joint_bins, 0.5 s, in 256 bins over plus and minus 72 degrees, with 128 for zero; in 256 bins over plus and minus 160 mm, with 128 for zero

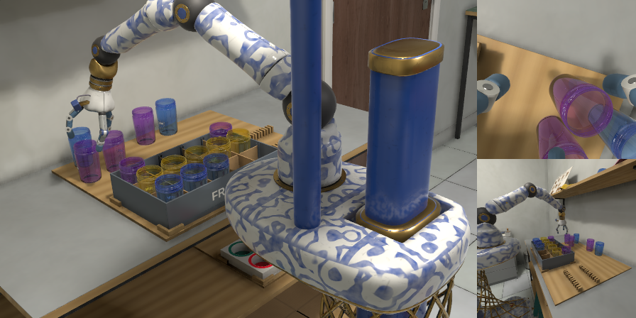R joints -10 53 2 66 12 48 15, 687 173 158, 19 23 -96, 97 -21 14, 92, tips 0 -54 146, 46 27 146, -47 27 146. Torso joints 588. Base. Camera -713 924 803, 66 -61 -43, -70 -72 -5

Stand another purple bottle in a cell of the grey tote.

128 152 126 82 129 144 137 166 128 128 128 128 128 128 128 128 128 128 128 128 128
